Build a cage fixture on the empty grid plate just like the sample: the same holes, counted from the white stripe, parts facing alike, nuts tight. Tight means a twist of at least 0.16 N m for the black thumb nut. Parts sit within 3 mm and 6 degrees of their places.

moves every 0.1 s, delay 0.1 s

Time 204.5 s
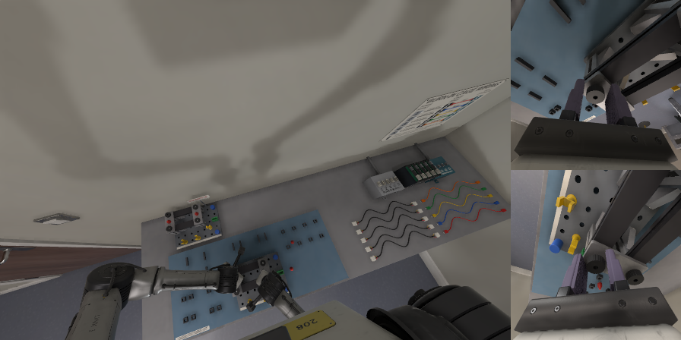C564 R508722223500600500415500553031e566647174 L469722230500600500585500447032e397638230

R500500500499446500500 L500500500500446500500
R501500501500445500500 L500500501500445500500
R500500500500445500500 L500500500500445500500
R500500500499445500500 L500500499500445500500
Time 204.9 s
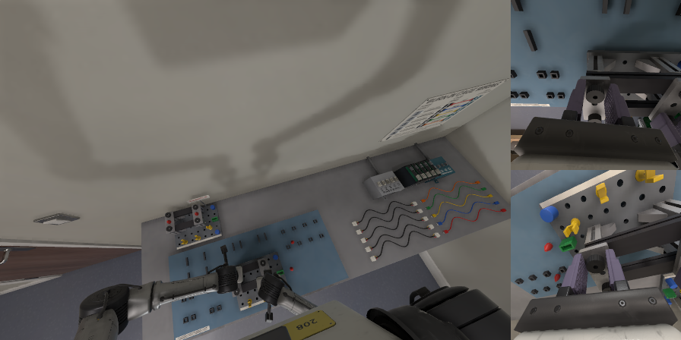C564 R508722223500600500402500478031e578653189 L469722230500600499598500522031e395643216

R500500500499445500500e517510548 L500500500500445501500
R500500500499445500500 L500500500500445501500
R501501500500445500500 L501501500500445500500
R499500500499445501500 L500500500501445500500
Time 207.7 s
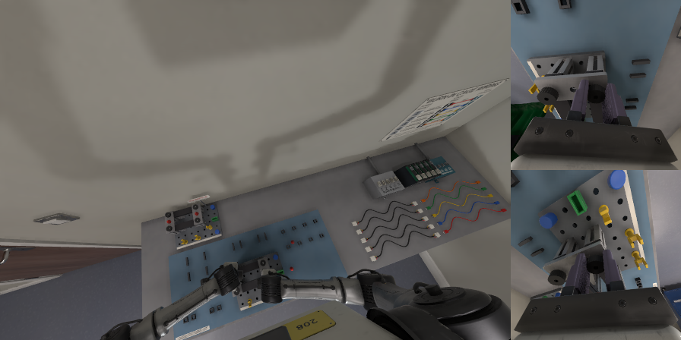C564 R508722223500600500491500400023e588658223 L469722230500600500509500600024e402651191

R500500500500555500500 L500501500500555500500
R500500500500555499500 L500501500500555500500
R500500500500554499500 L500501500500555499500
R500500500500555500500 L500501500500555499500
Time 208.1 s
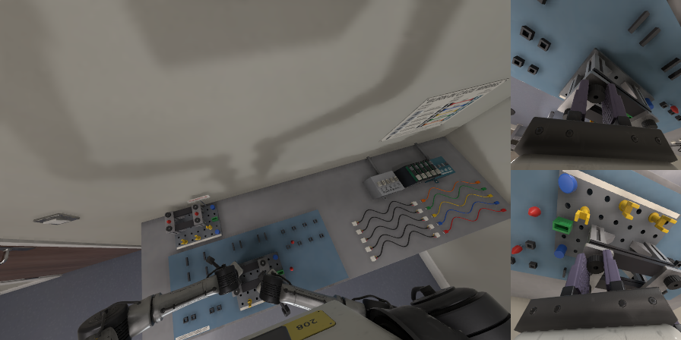C564 R508722223500600500430500429023e585657205 L469722230500600500571500571024e397647204

R500500500500555500500e481490458 L500501500500555500500
R500500500500555499500 L500501500500555500500
R500500500500554499500 L500501500500554500500
R500500499501554500500 L501501500500554500500
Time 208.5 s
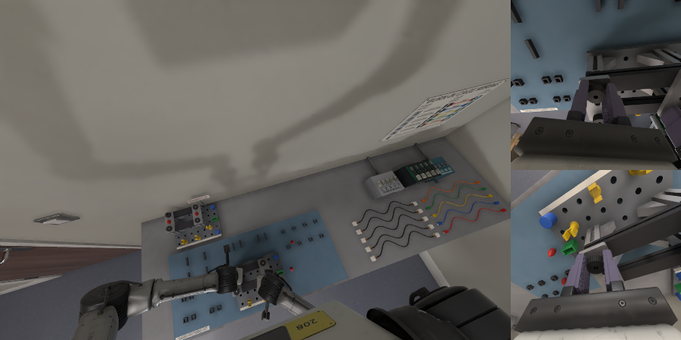C564 R508722223500600499401500510023e577653187 L469722230500600499599500490024e395642218

R500500500500554500500e468483464 L501501500500555500500
R500500500500551500500 L500501500500552499500
R500500500500533499500 L500501500500533499500
hold
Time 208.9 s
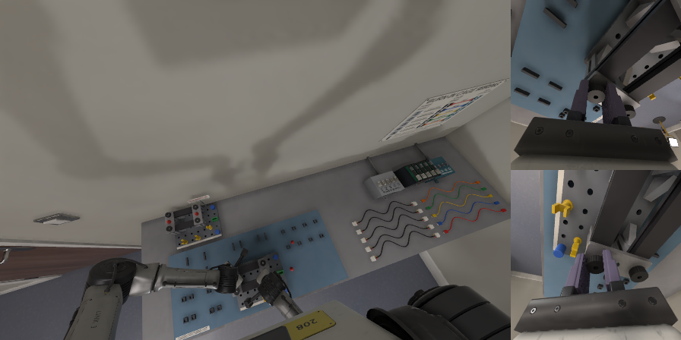C564 R508722223500600500433500574023e563646172 L469722230500600500566499425024e397637233

R500500500500502500500 L501501500500502500500
hold
R500500500500499500510 L501501500500499500510
R500500500500496500508 L500501500500495500507
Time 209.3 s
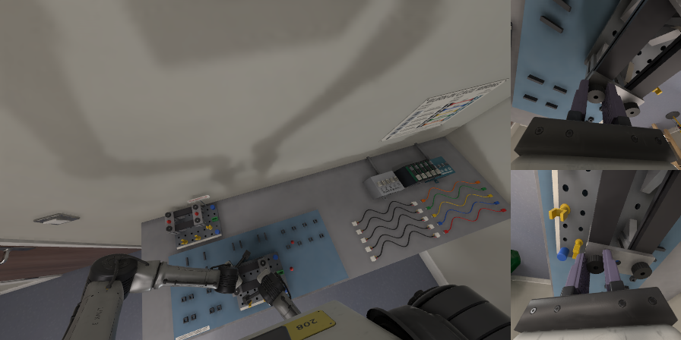C564 R508722223500600500437500578023e561644170 L469722230500600500562500422024e398635236

R500500500500491500500 L500501500500490500500
R500500500500481500500e516509513 L501500500500480500500
R500500500500470500500 L502499501500470500500
R500500500500458500500 L502500500500458500500
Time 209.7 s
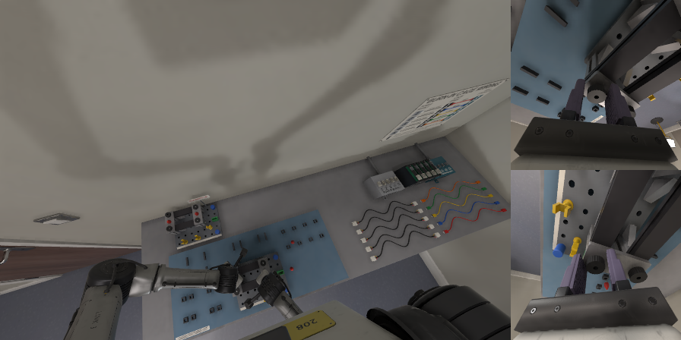C564 R508722223500600500423500564031e564646172 L469722230500600499577500436031e397637233

R500500500499450500500 L500500500500450500500
R501500500499446500500e531516542 L500500500500445500500
R500500500500445500500 L500500501500445500500
R500500500500445500500 L500500500500445500500
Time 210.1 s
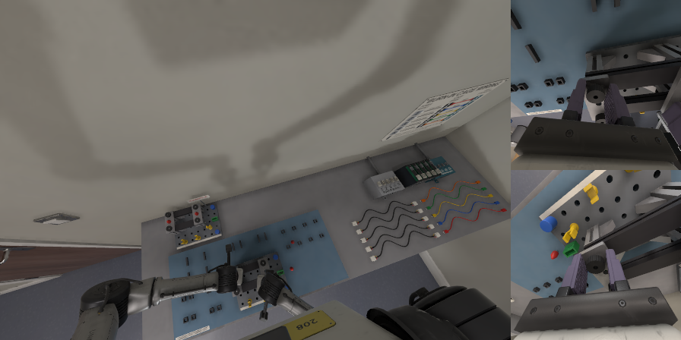C564 R508722223500600500400500498031e576652185 L469722230501600499600500502031e395642220

R500500500499445500500 L500500499500445501500
R500500501499445500500 L500500500500445501500
R500500501500445500500e513507548 L501500500500445500500
R500501500500445500500 L500500500501445500500
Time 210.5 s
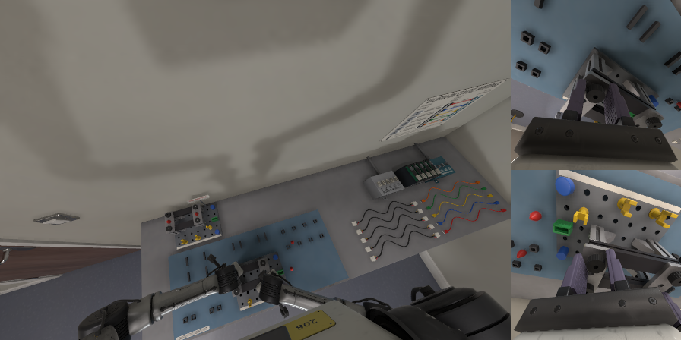C564 R508722223500600500432500427031e584657203 L469722230500600499569500573031e397647205

R500501500499445500500 L500500500500445501500
R500500500499445500500 L500500500500445501500
R500500500499445500500 L500500500500445500500
R500500500499445500500 L500500500500445500500
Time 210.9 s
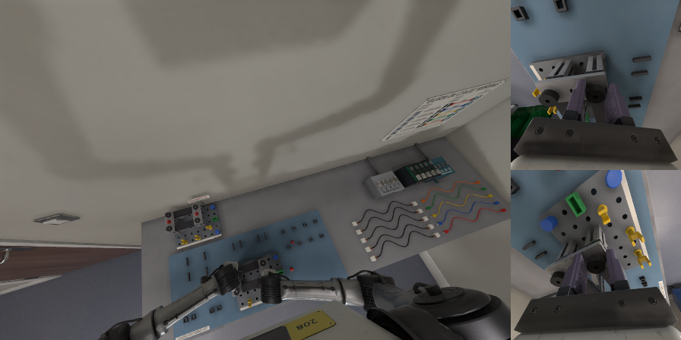C564 R508722223500600500504500400031e587658222 L469722230500600499496501600031e401651192

R500500500499445500500 L500500500500445500500
R500500501500446501500 L501501500500445501500
R500500500500446501500 L501501500500445501500
R500500500500445500500 L500500500500445500500e526505472
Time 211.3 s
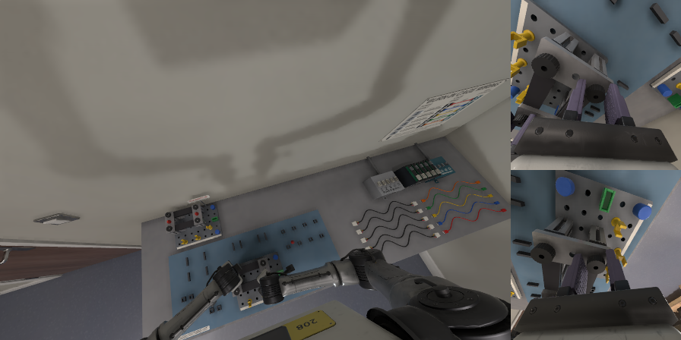C564 R508722223500600500574500433031e586658239 L469722230500600499426501567031e410654178

R499500500499445500500 L499500500500445500500
R499500500499445500500 L500500500500446501500
R500500500500448500469 L501500500500448501469
R500500500500463500500 L500500500500463500500
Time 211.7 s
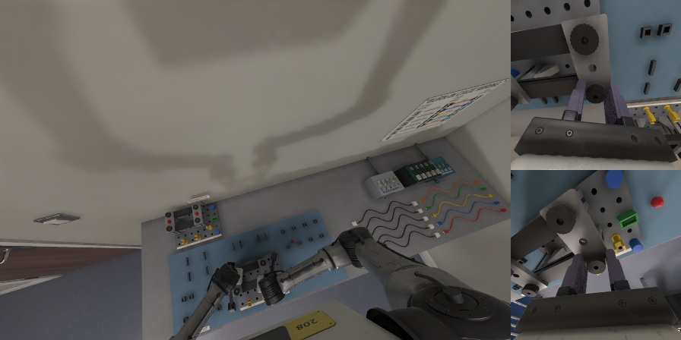C564 R508722223500600500600500496031e580656255 L469722230500600499400501504031e422656167

hold
R500500500499515500500 L500500500501515500500
R500500500500540500500e513506477 L501500500501540500500
R500500499500553500500 L500500500500553500500
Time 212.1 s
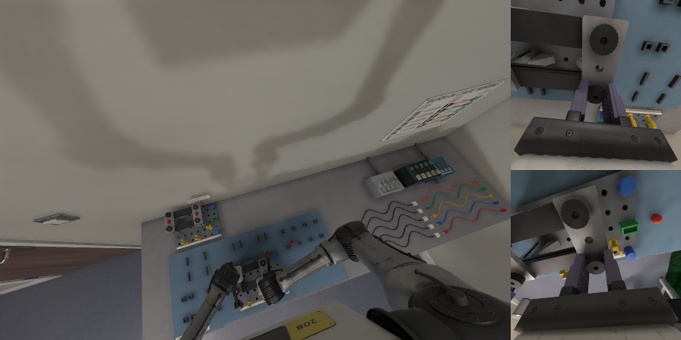C564 R508722223500600499599500512025e578654259 L469722230500600500401500488025e427656163

R500500499500556500500 L500500500500556500500
R500500499500556500500 L500500500500555500500
R500500499500555499500 L500500500500555500500e470494533
R500500500500556499500 L500500500500555499500
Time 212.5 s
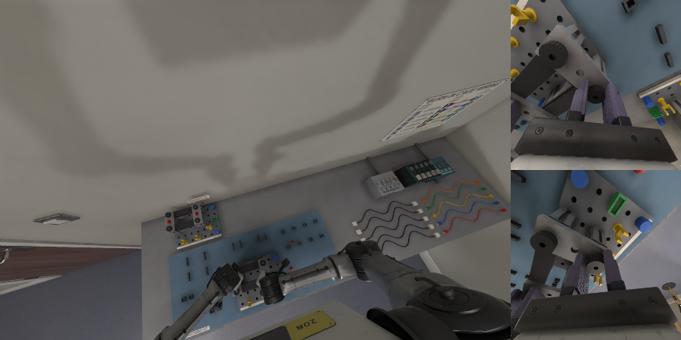C564 R508722223500600500579500439025e584657245 L469722230500600499422500562025e413655174

R499500500500556500500 L500500500500555499500
R500500500500556500500 L501500500501555500500
R499500500500555500500 L501500500500555500500
R499500500500555499500 L500500500500554499500
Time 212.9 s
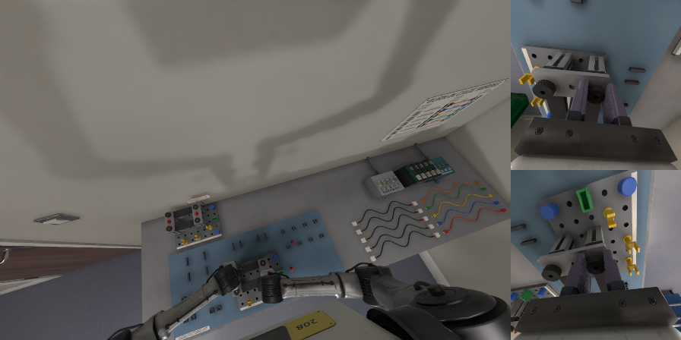C564 R508722223500600500511500401025e588658228 L469722230500600500490500599025e403652188

R499500500500555500500 L500500500500555499500
R500500500500555500500e494496458 L501500500500555499500
R500500500500555500500 L501500500500555500500
R500500500500555500500 L500500500500554499500
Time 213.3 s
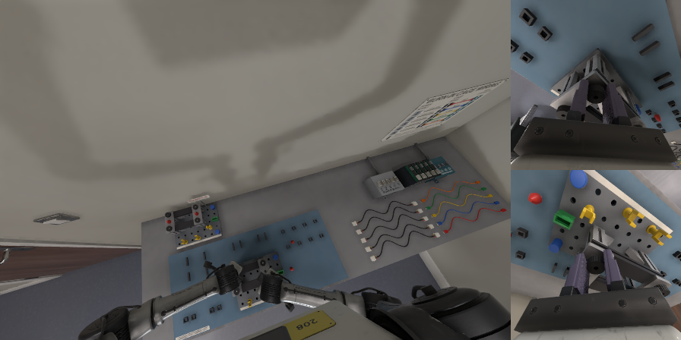C564 R508722223500600499437500422025e586657210 L469722230500600500563500577025e398648201

R500500500501555500500 L500500500500555499500
R500500500500554500500e481491457 L500500500500555500500
R500500500500554500500 L500500500500554500500
R500500501500555500500 L500500500500555499500
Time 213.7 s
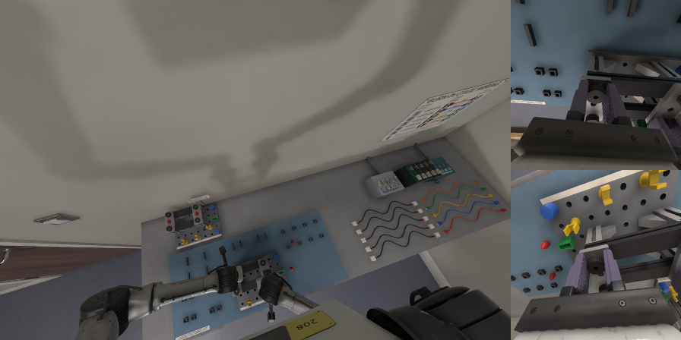C564 R508722223500600499401500490025e580654191 L469722230500600500600500509025e396644215

R500500500500555499500e470485462 L500500500500555499500
R500500500500555500500 L501500500500555499500
R501500500501551500500 L501500500500551500500
R501500500501533499500 L500500500500533500500
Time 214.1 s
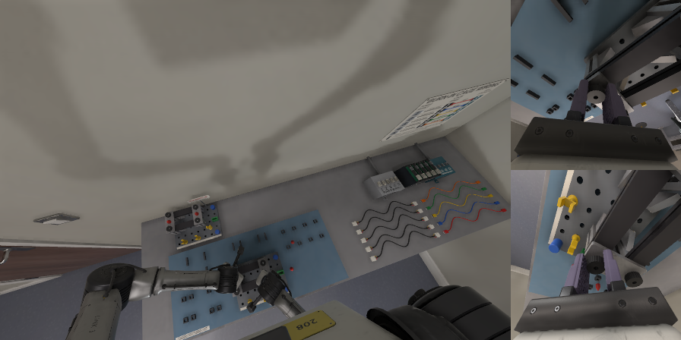C564 R507722223500600499423500564025e567648175 L469722230500600500577500436025e397638230

hold
hold
R501500500500499500500
hold
hold
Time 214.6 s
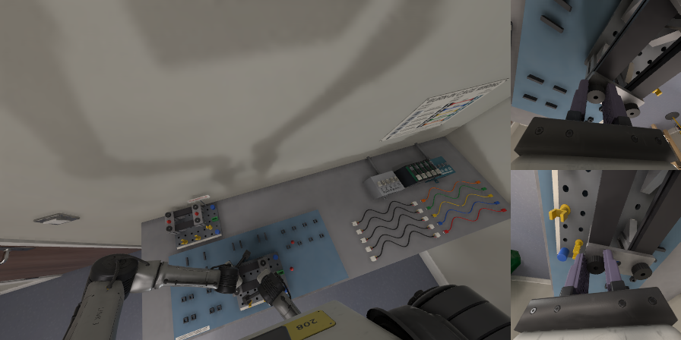C564 R508722223500600500437500578025e561645170 L469722230500600500563500422025e398636236

R501500500500496500510 L500500500500496499510
R501500500500490500506 L500500500500491499506
R500500500500480500500 L500500500500481500500
R500500500500469500500e523512521 L501500500500470500500
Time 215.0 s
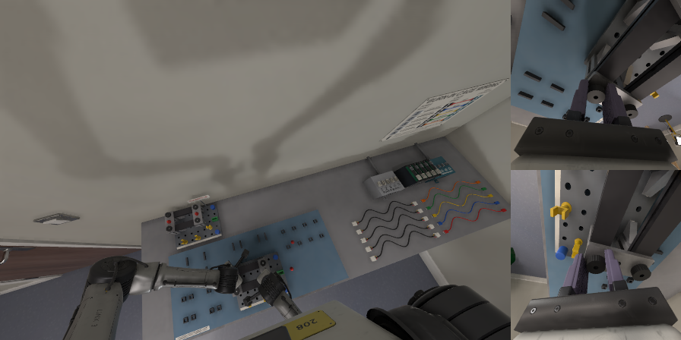C564 R508722223500600500431500572033e562645170 L469722230500600500570500428028e398636234

R499500500500458500500 L501500500500458500500
R500500500500449500500 L500500500500450500500
R500500500499445500500e530516542 L500500500500446500500
R500500500499445500500 L500500500500445500500
